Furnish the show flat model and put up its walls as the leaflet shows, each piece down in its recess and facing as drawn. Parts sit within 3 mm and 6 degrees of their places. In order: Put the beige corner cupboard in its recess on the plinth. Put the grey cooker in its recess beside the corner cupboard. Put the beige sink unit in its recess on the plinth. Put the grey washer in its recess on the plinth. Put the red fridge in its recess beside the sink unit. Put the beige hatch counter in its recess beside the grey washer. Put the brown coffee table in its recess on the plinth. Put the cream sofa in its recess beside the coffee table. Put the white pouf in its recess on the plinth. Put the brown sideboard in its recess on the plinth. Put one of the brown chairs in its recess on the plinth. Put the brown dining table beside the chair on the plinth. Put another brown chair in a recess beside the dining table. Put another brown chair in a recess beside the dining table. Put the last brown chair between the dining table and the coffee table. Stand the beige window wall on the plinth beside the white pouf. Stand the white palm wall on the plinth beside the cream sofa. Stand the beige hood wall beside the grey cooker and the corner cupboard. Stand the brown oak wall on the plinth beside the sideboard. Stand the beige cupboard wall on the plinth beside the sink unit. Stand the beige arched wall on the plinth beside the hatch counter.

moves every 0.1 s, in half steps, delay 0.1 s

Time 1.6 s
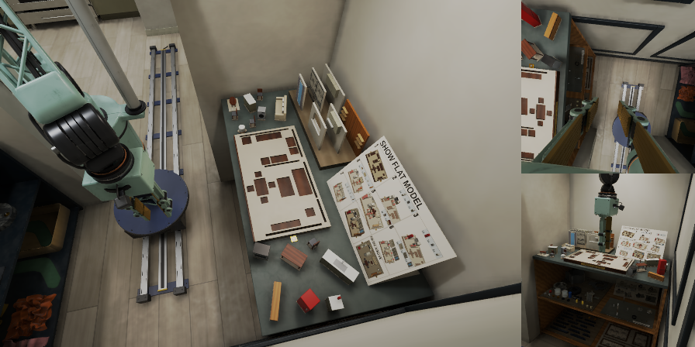C557 R415671325502600501402502482050e356504387

R402498440498504506500
R402498440
R399500441
R399500441498502504500
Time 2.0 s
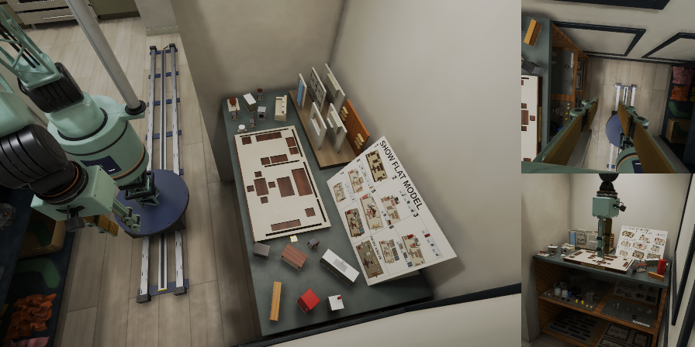C557 R397670314502600501401502483050e349503383

R401500441
R402500440498502506500
R400500439498502506500
R400498439
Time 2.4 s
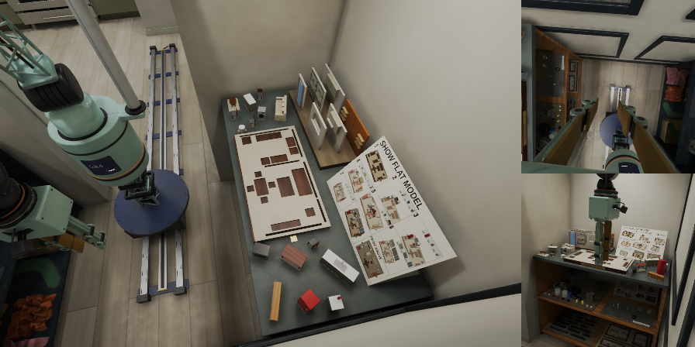C557 R374670301502600501401502485050e337503376

R400498439498502506500
R402500440
R402500440498502506500
R402500440
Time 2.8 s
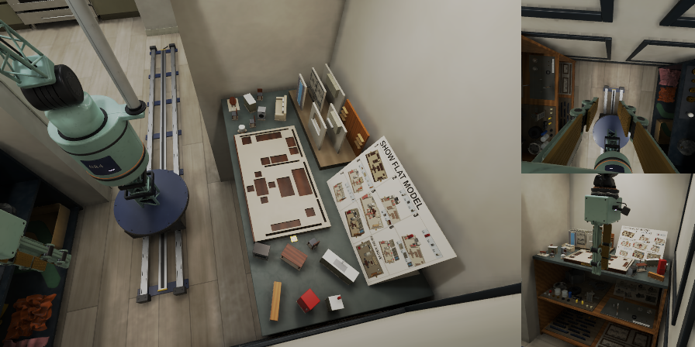C557 R354670288502600501401502486050e329504370

R406498444497502503500
R414500447
R429500457
R449500466498502506500
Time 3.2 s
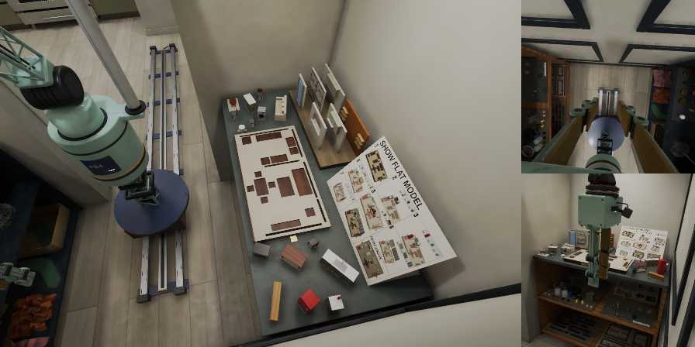C557 R336670278502600501401503487050e321506364

R464498476
R476498484
R485500489
R490502494
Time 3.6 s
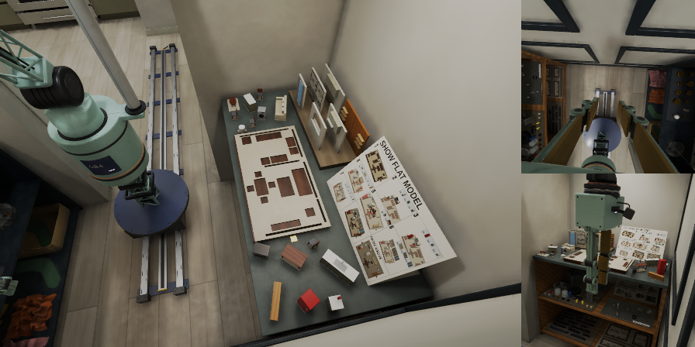C557 R331669275501600500401501487050e319507362

hold
R497500497
hold
R500500500
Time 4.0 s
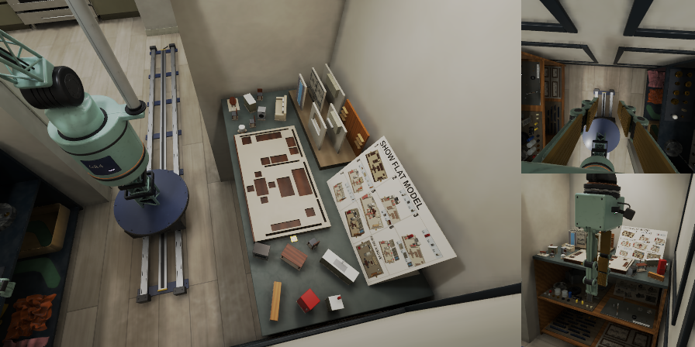C557 R330670274500600500401500487050e318507362

hold
hold
hold
B501500504
B503500510
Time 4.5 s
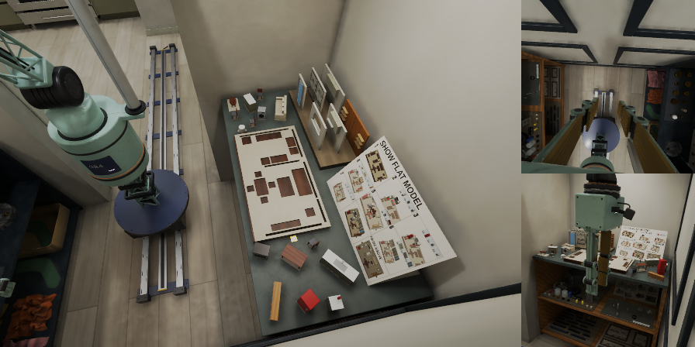C557 R330670274500600500401500487050e319507362

B505500517
B507500524
B510500531
B512499538
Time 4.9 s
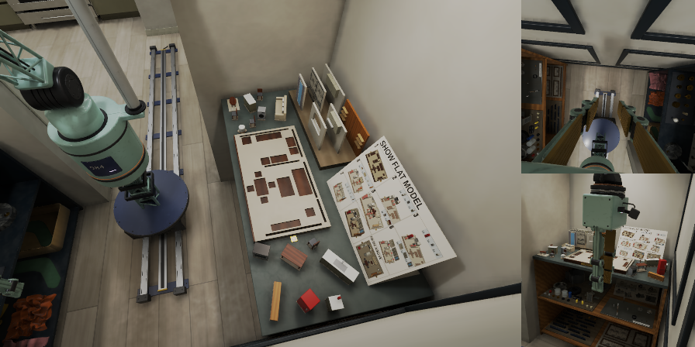C557 R339670273500600500402500482050e325507361

B514499544
B516499550
B519497555
B522496561
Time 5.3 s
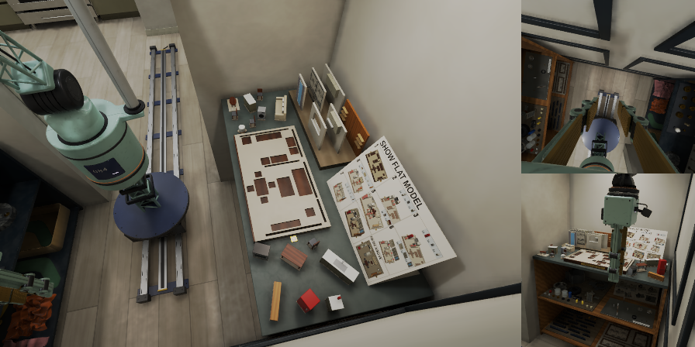C557 R363670273500600500405500470050e337507357

B524495566
B526494571
B527492575
B529489579
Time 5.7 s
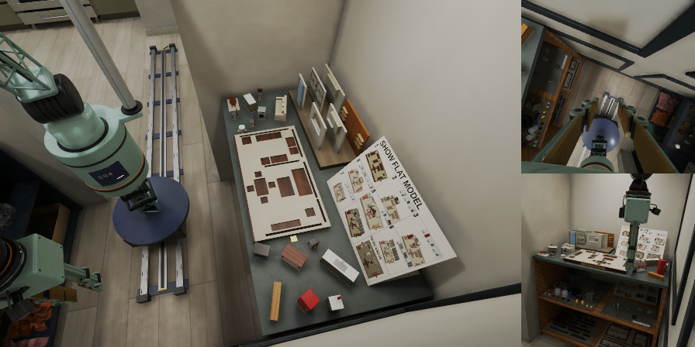C557 R395669276499600500412499452050e355507354

B530487582
B531484585
B531482587
B532480588
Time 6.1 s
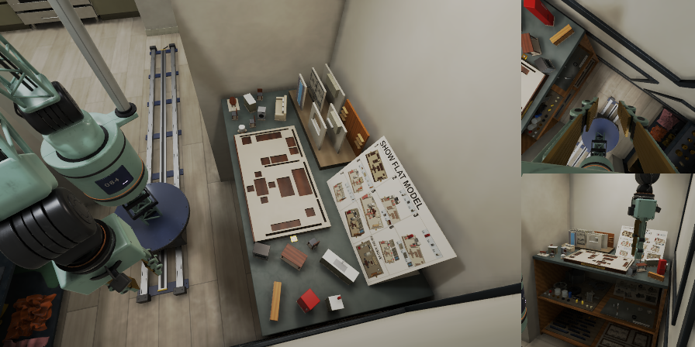C557 R427670285499600500424499435050e369507353

B531477589
B529474590
B528473591
B526472590
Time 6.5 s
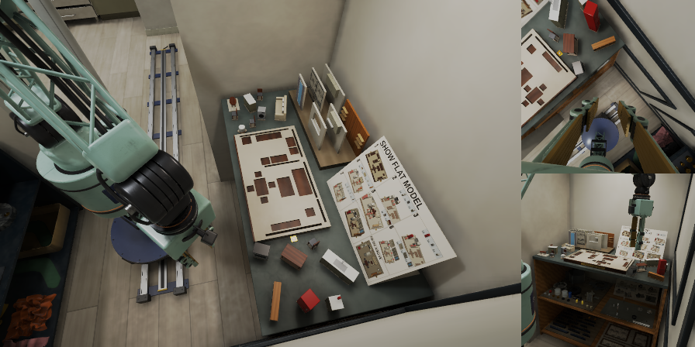C557 R462669305499600499445499416050e390507354

B523470589
B521470587
B519470586
B515470583
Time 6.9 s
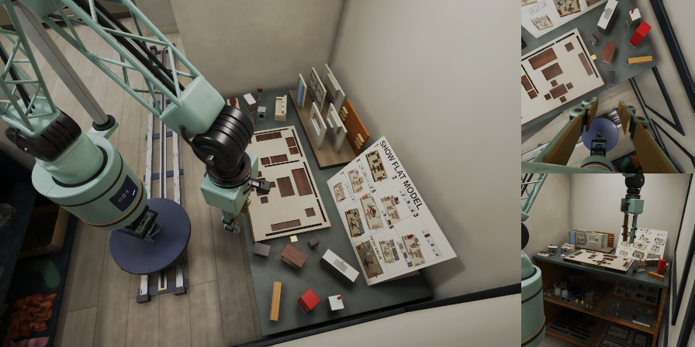C557 R485670329499600499468499405050e402507359

B512471579
B511473575
B508475571
B506476567
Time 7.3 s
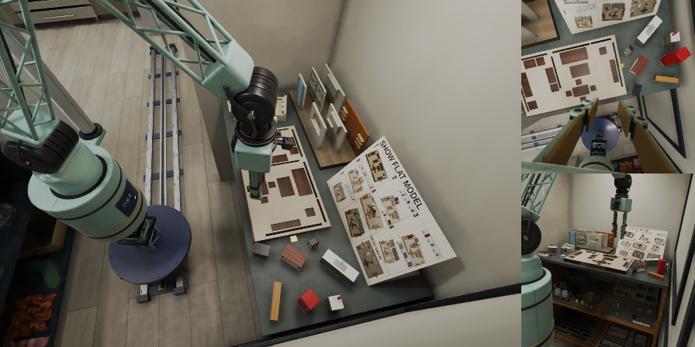C557 R496670355499600499490499401050e408507365

B504478562
B503480557
B502483551
B501486545
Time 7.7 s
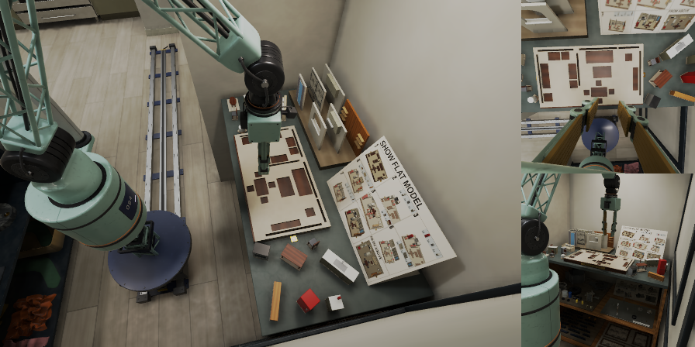C557 R497669376500600499507499400050e409507371

B500488538
B500490532
B500493525
B500497518
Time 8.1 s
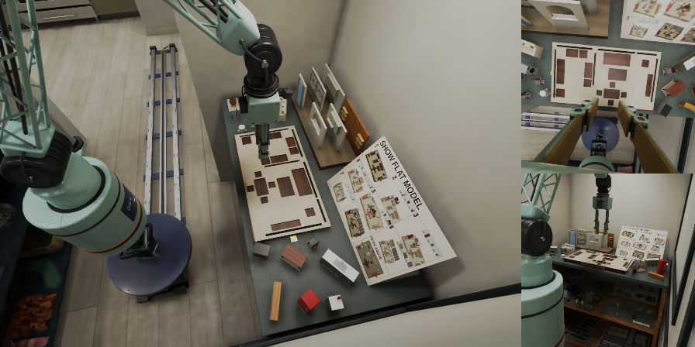C557 R496670390500600499518499402050e409507375

B500500511
hold
hold
hold
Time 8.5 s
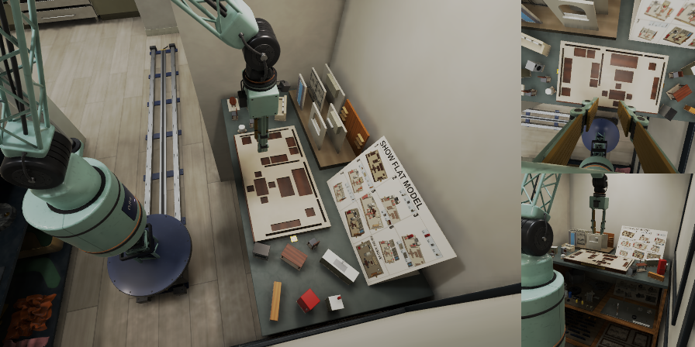C557 R495670394500600499520499402050e408507376

hold
hold
R505494489500500500497
R513488475
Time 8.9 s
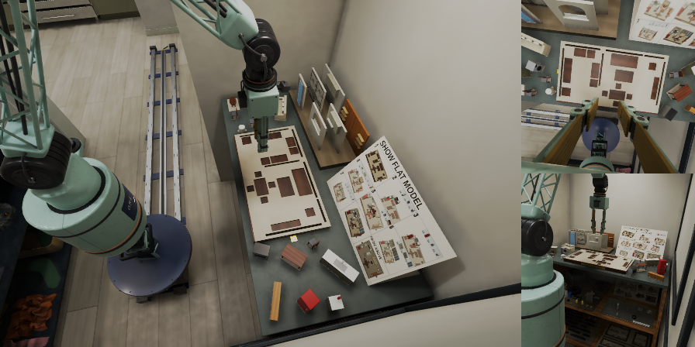C557 R495670394500600500520500402050e408507376

R524494452500496500500
R535508432499490502500
R543522412498480504500
R548526401498472506500
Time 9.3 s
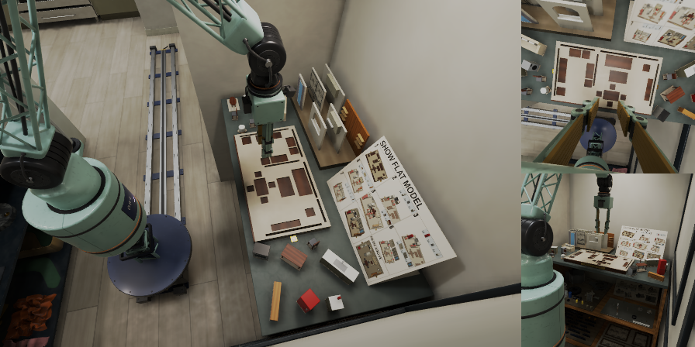C557 R501669383499600500525500403047e413509370

R549530397496462505500
R551532398495456507500
R550532400493454506500
R551532398491454505500
